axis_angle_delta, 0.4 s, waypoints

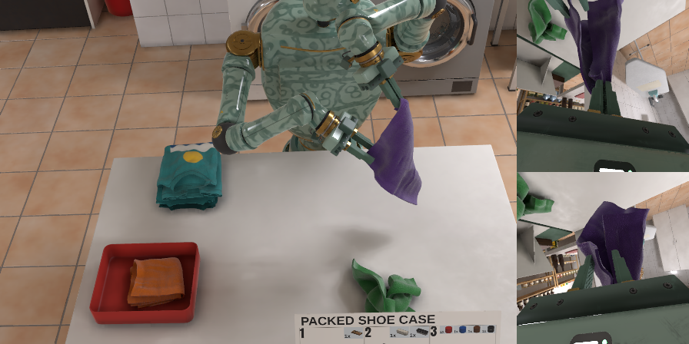R 561 102 260, 33 80 -50, -92 38 0, 32. L 552 159 424, 30 50 -81, -64 73 22, 3. Base. Camera 1807 -70 1455, -71 -7 -71, -2 100 -8

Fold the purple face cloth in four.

right position: 0.0 0.0 0.0; gripper: 2.8
left position: 0.0 0.0 0.0; rotation: 0.08 -0.49 0.87 0.1; gripper: 0.0
base: 0.0 0.0 0.0
